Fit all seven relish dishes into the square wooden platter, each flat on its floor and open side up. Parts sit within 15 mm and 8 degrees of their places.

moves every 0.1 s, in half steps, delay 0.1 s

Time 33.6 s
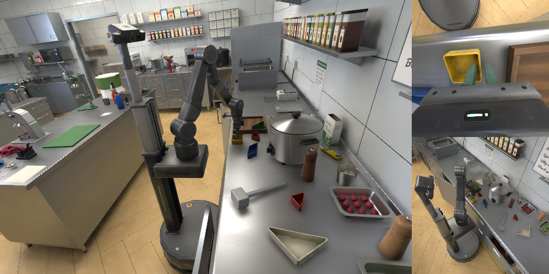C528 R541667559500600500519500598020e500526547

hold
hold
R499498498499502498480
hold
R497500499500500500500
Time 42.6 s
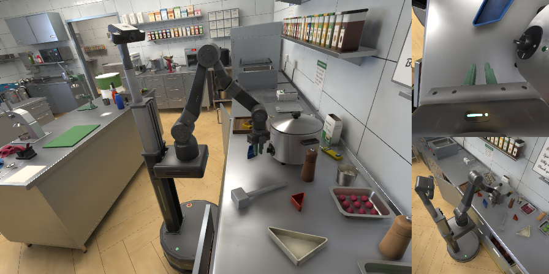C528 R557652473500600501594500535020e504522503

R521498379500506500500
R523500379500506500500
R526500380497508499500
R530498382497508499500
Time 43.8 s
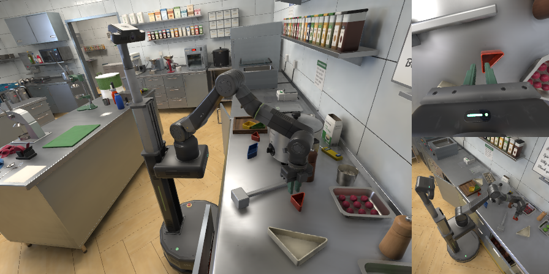C528 R578654406500600500597500523020e522548465

R504506495
hold
hold
hold
hold
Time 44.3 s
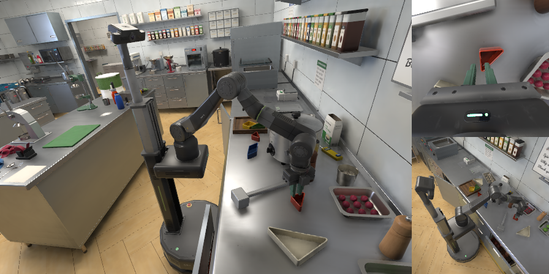C528 R579656404500600500597500523020e524550463

hold
hold
hold
R499498506
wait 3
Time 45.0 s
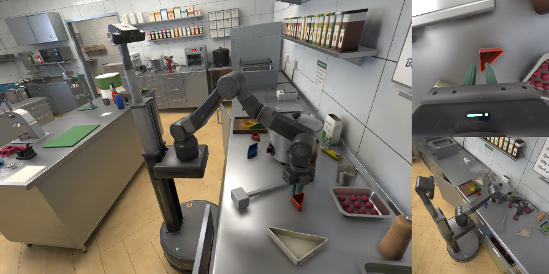C528 R579656405500600500597500523020e524550464

R497504507
R496514509
R498526508
R498536504
R498538501
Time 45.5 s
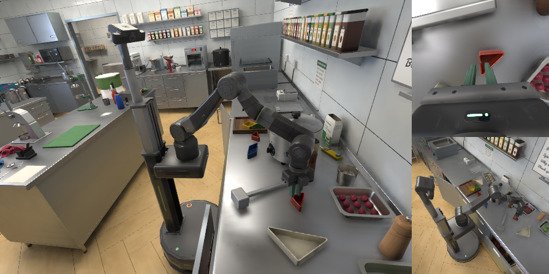C528 R579659406500600500597500523020e525551463

R498532501
R499520503
R498510504
hold
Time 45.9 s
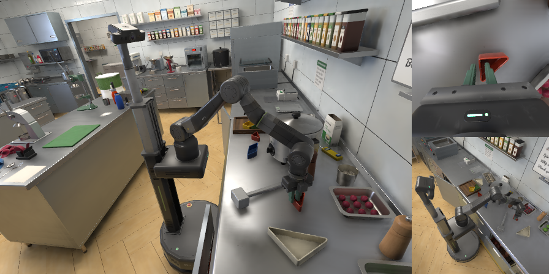C528 R579666406500600500597500523020e527554462

hold
hold
R498498501500500500480
hold
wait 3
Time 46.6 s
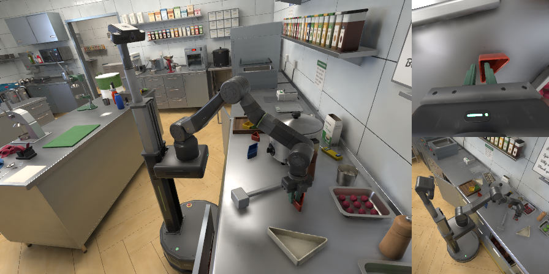C528 R579667406500600500597500523010e527555462

hold
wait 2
R499484503
R498468504
R490442511500504500500
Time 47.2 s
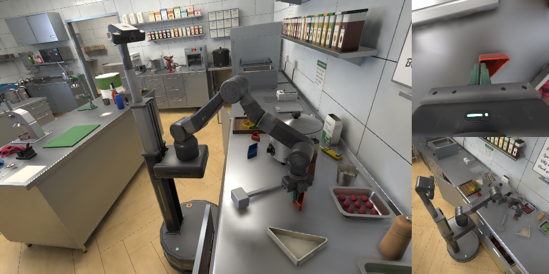C528 R579665406500600500597500523003e527554462

R478424525500510500500
R460426553500514500500
R447442581500516500500
R441464598500516500500
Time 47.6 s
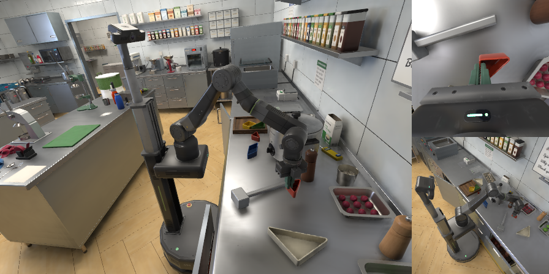C528 R572651414501600500599499515003e520543468

R444482606501518502500
R450494612501520502500
R456498615500520500500
R460498617500522500500
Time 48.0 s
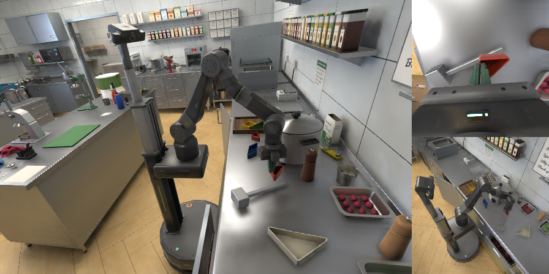C528 R561648438500600500600500501003e509529482

R463498618501522502500
R467498617501522502500
R473498619502524499500
R476498619502524499500
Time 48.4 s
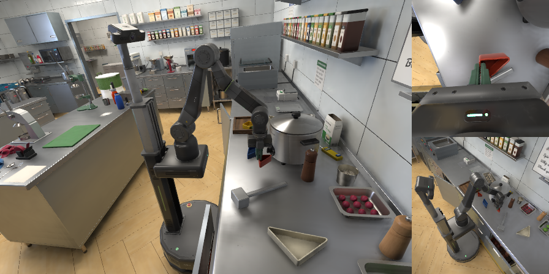C528 R553647464500600499599500483003e501522496

R478498620500524500500
R481498620500524500500
R484498621502526499500
R487498622503526501500
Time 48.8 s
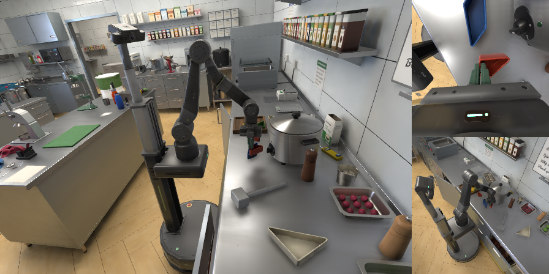C528 R549647490500600499594500465003e494518509

R491498621503524501500
R493500620502524499500
R494498622502524499500
R494498622502522499500
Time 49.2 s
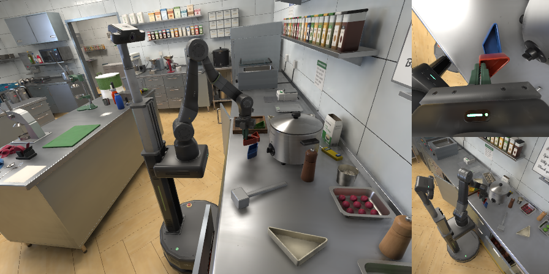C528 R546648517500600499585499448003e489516519

R498498621502522499500
R501498622503522501500
R501498622501522502500
R501500622500520500500
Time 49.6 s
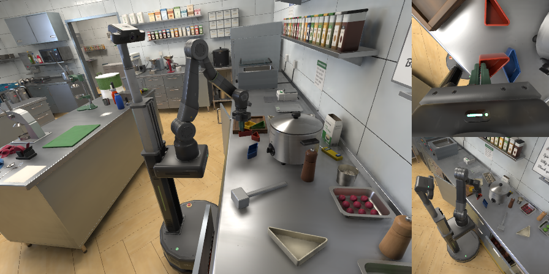C528 R546647544500600500575500434003e488517529

R504500623502520499500
R504500620503518501500
R506500614503516501500
R507502602502514499500
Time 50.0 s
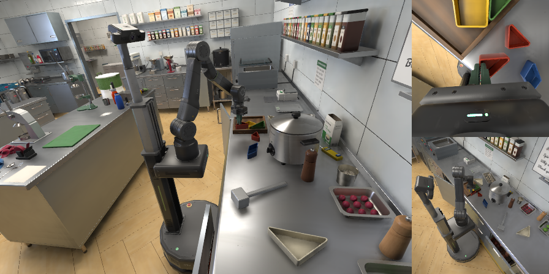C528 R546648571500600499564500423003e490520541

R505504584500510500500
R505508561500506500500
R503512538502504499500
R501510521
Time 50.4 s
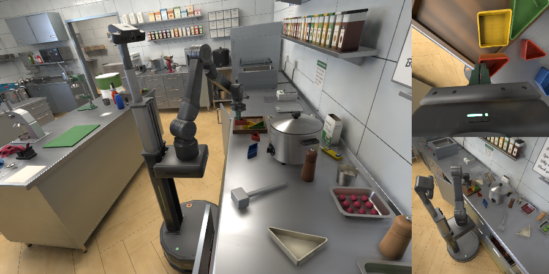C528 R547649587500600499559499419003e492525551

R500504507
R500500500
hold
hold
R499498498500502500500
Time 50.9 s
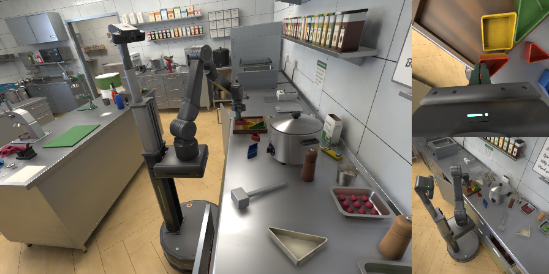C528 R547651589500600500558500419003e493526553

hold
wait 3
R500500496
R499500494
hold
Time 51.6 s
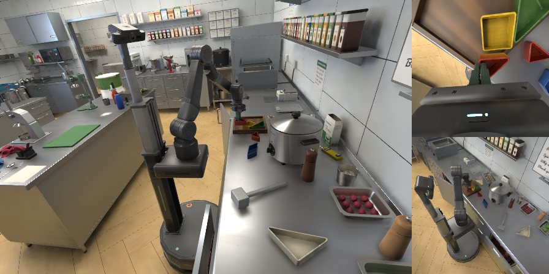C528 R547651589500600500558500418003e493526553

hold
hold
R499502498
R499506498
R499508498
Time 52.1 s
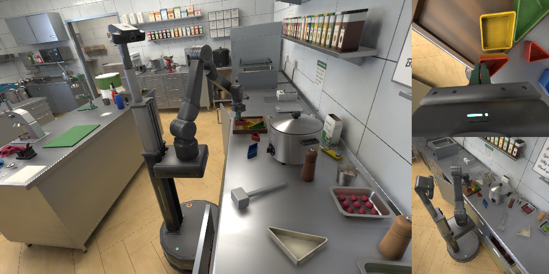C528 R547651589500600500558500418003e493526553

R498510497
R498510497
R499510498
R501510497
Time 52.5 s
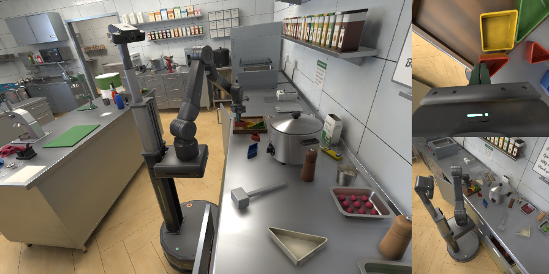C528 R547654589500600500558500418003e494527554

R501510497
R499508498
R499508498
R499508498
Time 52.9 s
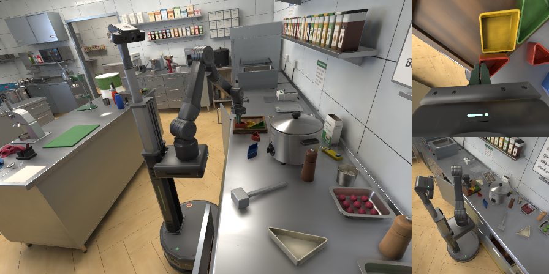C528 R548656589500600500558500418003e495528556

R499510498
R499510498
R501508497
R501508494
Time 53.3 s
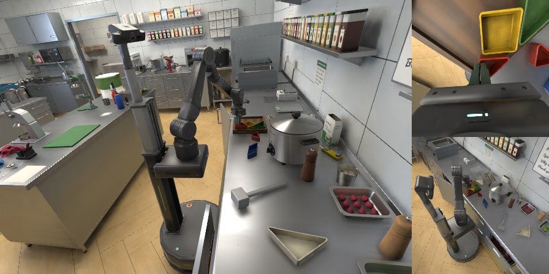C528 R548659589500600500558500418003e497529557

R503508493
R502508496
R501508497
R501508497
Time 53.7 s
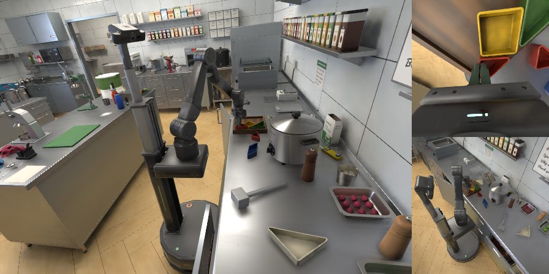C528 R548661588500600500558500418003e498530558

hold
R498502497
hold
hold
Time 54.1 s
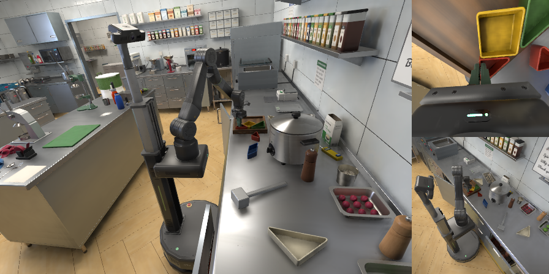C528 R549662588500600500558500418003e499531558

R498500497500500500517
hold
hold
hold
hold
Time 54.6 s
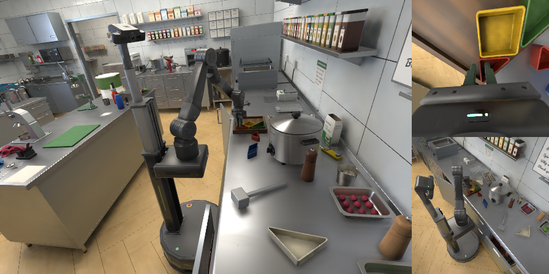C528 R548662588500600500558500418020e499531558

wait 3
R499484498
R499470494
R499458472500494500500
R501452441500486500500
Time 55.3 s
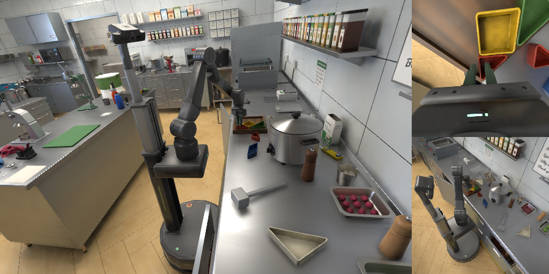C528 R549658587500600500558500419020e497530557

R502464409500480500500
R503480385500474500500
R505492376500468500500
R504498375500466500500
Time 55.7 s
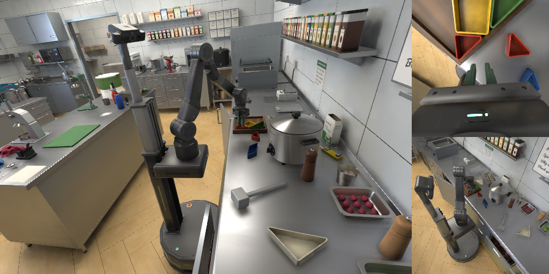C528 R549652565500600500572500430020e494523544

R502500376498466501500
R504498375497466499500
R505500376499466498500
R504502382500468500500
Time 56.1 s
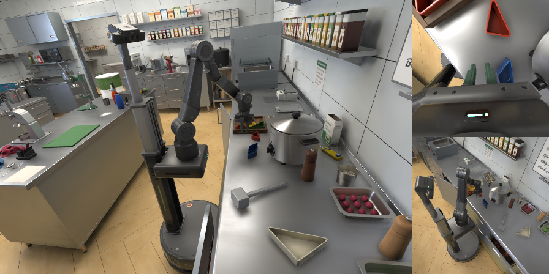C528 R550652538500600500587500451020e495520531

R502506395498476501500
R501510412497482499500
R502512435497486499500
R501514457497492499500
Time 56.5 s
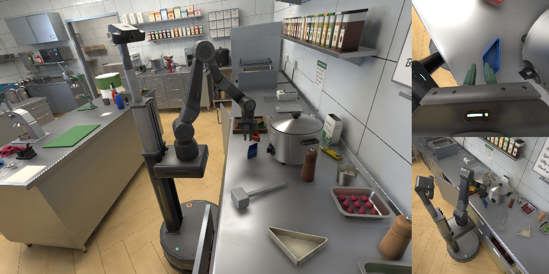C528 R551653517500600500594500467020e497519522

R501512478500496500500
R499508494500498500500
hold
hold
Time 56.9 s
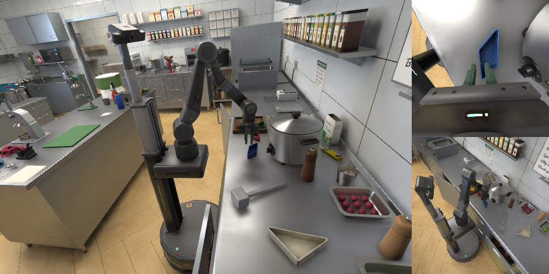C528 R551656512500600500595500470020e500520520

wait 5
R498500501
hold
hold
hold
R498506501
R499516503
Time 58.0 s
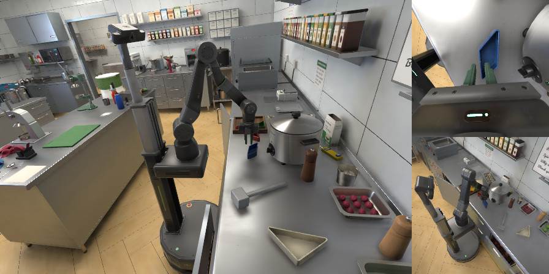C528 R551656513500600500595500470020e500520520

R499528503
R499536503
R498536501
R498532501
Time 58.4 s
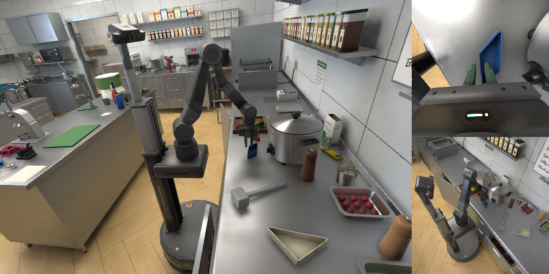C528 R551663513500600500595500470020e505523521

R497520499
R499510498
hold
hold
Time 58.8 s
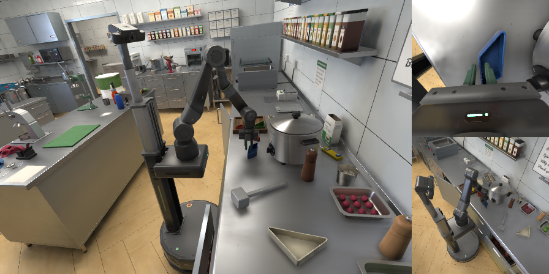C528 R551667513500600500595500470020e510526522

hold
R498498501500500500480
hold
hold
hold
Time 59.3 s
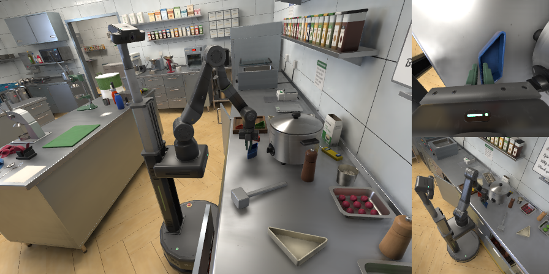C528 R551667514500600500595500470003e510526522

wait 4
R499486498
R498468501
R501442513
R510424531
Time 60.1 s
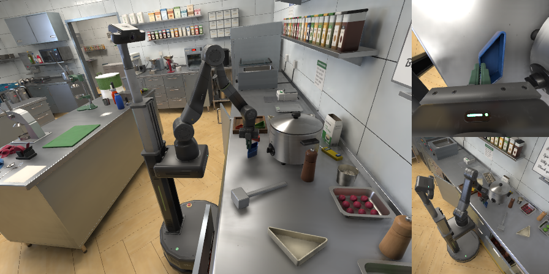C528 R552664514499600500595500470003e507524522

R520428563500496500500
R532444593
R540466612500496500500
R541486618502494499500
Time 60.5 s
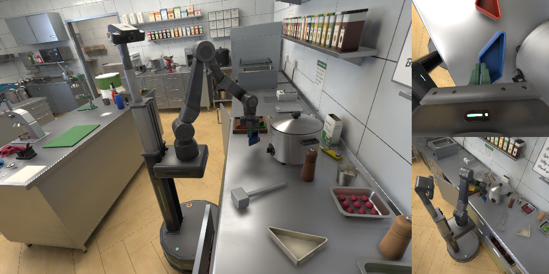C528 R556649527500600500596500472003e497520525

R541496618502494499500
R541500618502494499500
R541500618502494499500
R543500617502496499500
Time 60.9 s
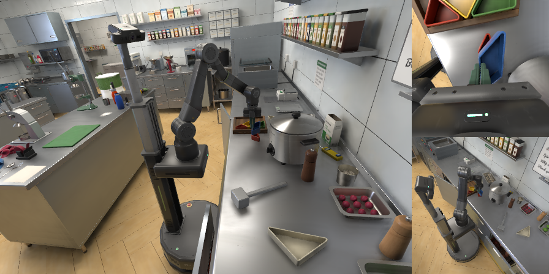C528 R566647554500600499597500476003e501524537

R543500617502496499500
R540500617502494499500
R539500615500494500500
R538500610500496500500
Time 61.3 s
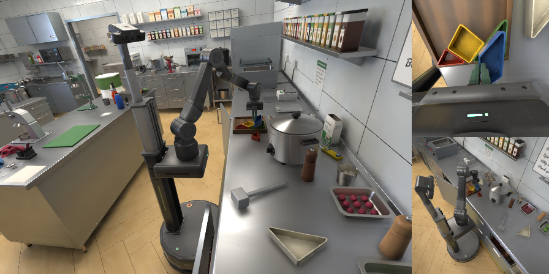C528 R575647580500600500598500480003e508532551

R534502596502496499500
R528506579
R519508557
R512510538
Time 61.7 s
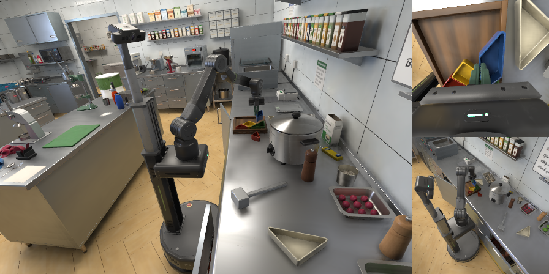C528 R583648602500600499598500483003e514543563

R504508518
R500506504
hold
hold
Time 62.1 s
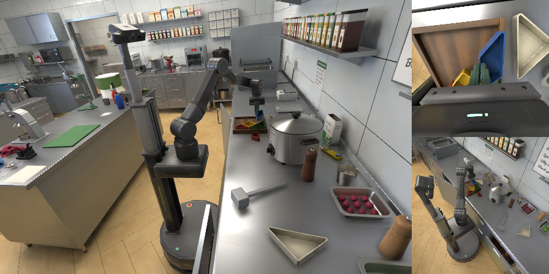C528 R585651608500600500598500482003e515547566

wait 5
R498496497
hold
hold
hold
R498500497
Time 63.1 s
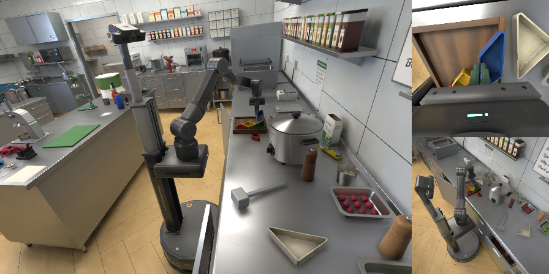C528 R585651608500600500598500483003e516547566

R498504497
R498508497
R497508499
R497508499
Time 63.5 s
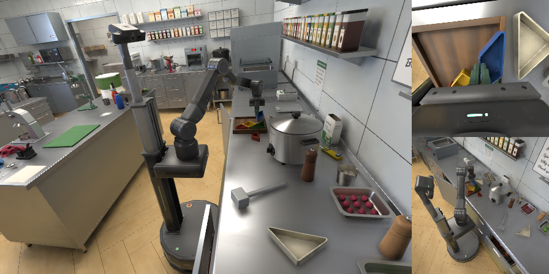C528 R585653607500600500598500483003e516547566

R497508499
R499508498
R498508497
R498508497
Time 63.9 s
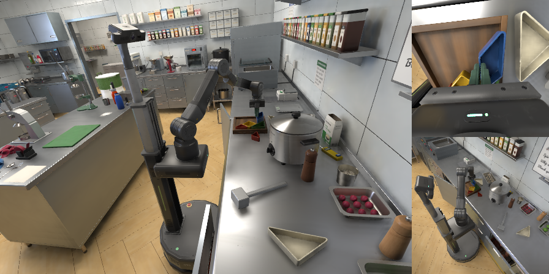C528 R585655607500600500598500483003e517548567

R497508499
R497508499
R497508499
R498510497
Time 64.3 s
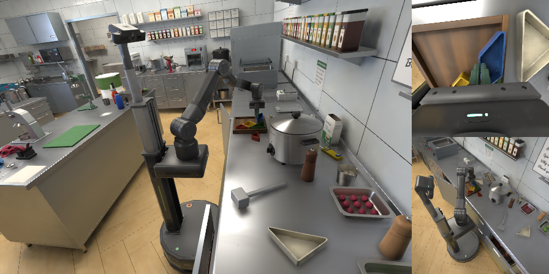C528 R585657607500600500598500483003e517549568

R498510497
R501508497
R501506497
R501506497
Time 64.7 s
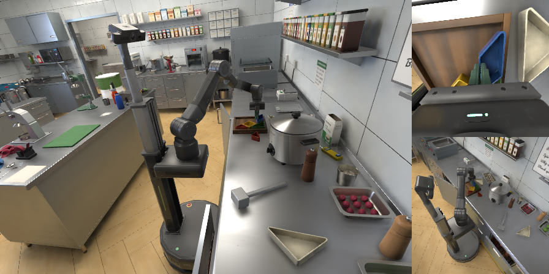C528 R585660607500600500598500483003e518551568

R499508498
R499506498
hold
hold
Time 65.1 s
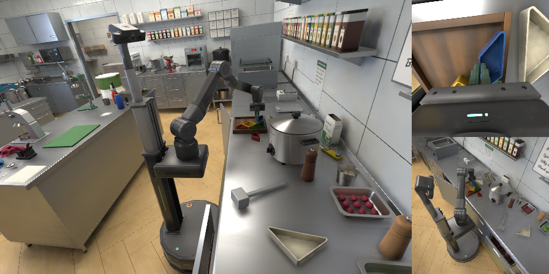C528 R586662607500600500598500483003e519552569

R497500499500498500517
hold
hold
hold
hold
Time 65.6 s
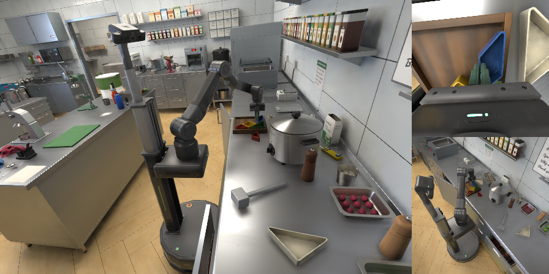C528 R586662607500600500599500484006e519552569

R498498497
hold
hold
hold
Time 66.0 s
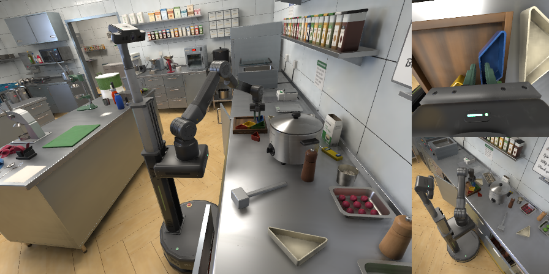C528 R586662607500600500599500484020e519552569

R497486499
R502472499
R517454497500498500500
R538448493500492500500
R566462489500486500500
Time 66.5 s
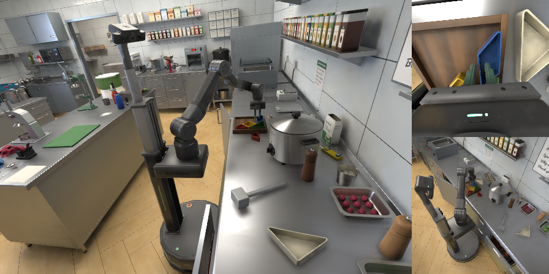C528 R587657607500600500599500484020e519550567

R587482488500484500500
R587498488502486499500
R572506488502488499500
R549512491499490498500
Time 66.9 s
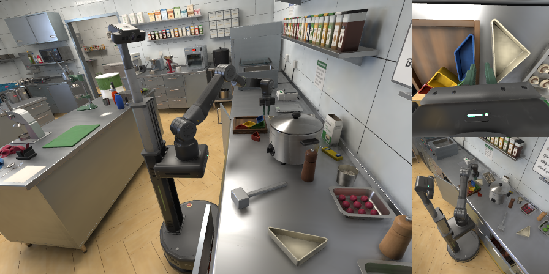C528 R605652605500600500600500495020e528559566

R530514495499494498500
R513512499
R503506498
hold
